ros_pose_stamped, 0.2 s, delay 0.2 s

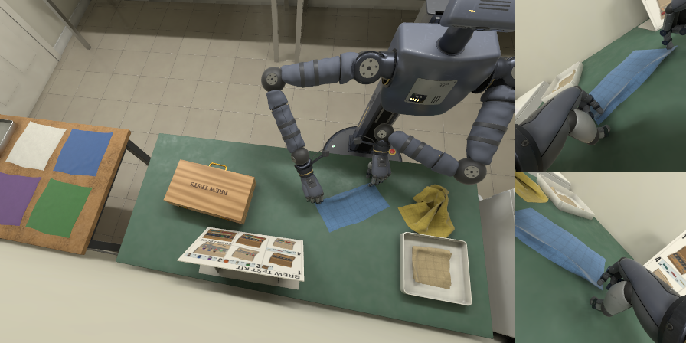R 462 -322 821, 19 16 -97, 84 48 24, 15, tips 15 26 124, 15 67 125, 6 43 74, -10 40 66, -22 39 59. L 353 -105 821, 23 -6 -97, -96 -18 -21, 14, tips 15 -26 124, 15 -67 126, 6 -43 74, -10 -41 66, -22 -39 59. Base. Camera 782 -423 1960, -33 -15 -93, -16 98 -10
right_pose: {position: {x: 0.4617, y: -0.3223, z: 0.8209}, orientation: {x: 0.496, y: 0.859, z: 0.118, w: 0.042}}
right_gripper: {position: 0.0146}
right_thumb: {thumb_x: 0.0147, thumb_y: 0.0258, thumb_z: 0.1243}
right_index: {index_x: 0.0152, index_y: 0.0674, index_z: 0.1254}
right_middle: {middle_x: 0.0059, middle_y: 0.0434, middle_z: 0.0743}
right_ring: {ring_x: -0.0100, ring_y: 0.0404, ring_z: 0.0658}
right_little: {little_x: -0.0216, little_y: 0.0393, little_z: 0.0591}
left_pose: {position: {x: 0.3532, y: -0.1052, z: 0.8211}, orientation: {x: -0.762, y: 0.637, z: -0.105, w: 0.052}}
left_gripper: {position: 0.0142}
left_thumb: {thumb_x: 0.0147, thumb_y: -0.0262, thumb_z: 0.1243}
left_index: {index_x: 0.0152, index_y: -0.0674, index_z: 0.1256}
left_middle: {middle_x: 0.0063, middle_y: -0.0433, middle_z: 0.0740}
left_ring: {ring_x: -0.0098, ring_y: -0.0406, ring_z: 0.0660}
left_little: {little_x: -0.0217, little_y: -0.0394, little_z: 0.0593}
base: {forward: 0.0000, left: 0.0000, turn_left: 0.000}

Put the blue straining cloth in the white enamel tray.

right_pose: {position: {x: 0.4564, y: -0.3240, z: 0.8205}, orientation: {x: 0.503, y: 0.855, z: 0.118, w: 0.043}}
right_gripper: {position: 0.0142}
right_index: {index_x: 0.0150, index_y: 0.0677, index_z: 0.1254}
right_middle: {middle_x: 0.0058, middle_y: 0.0433, middle_z: 0.0744}
right_ring: {ring_x: -0.0100, ring_y: 0.0405, ring_z: 0.0654}
right_little: {little_x: -0.0209, little_y: 0.0396, little_z: 0.0584}
left_pose: {position: {x: 0.3483, y: -0.1079, z: 0.8209}, orientation: {x: -0.749, y: 0.652, z: -0.110, w: 0.046}}
left_gripper: {position: 0.0139}
left_thumb: {thumb_x: 0.0148, thumb_y: -0.0263, thumb_z: 0.1243}
left_index: {index_x: 0.0151, index_y: -0.0676, index_z: 0.1256}
left_middle: {middle_x: 0.0062, middle_y: -0.0432, middle_z: 0.0740}
left_ring: {ring_x: -0.0098, ring_y: -0.0406, ring_z: 0.0662}
left_little: {little_x: -0.0215, little_y: -0.0394, little_z: 0.0594}
base: {forward: 0.0002, left: 0.0000, turn_left: 0.000}
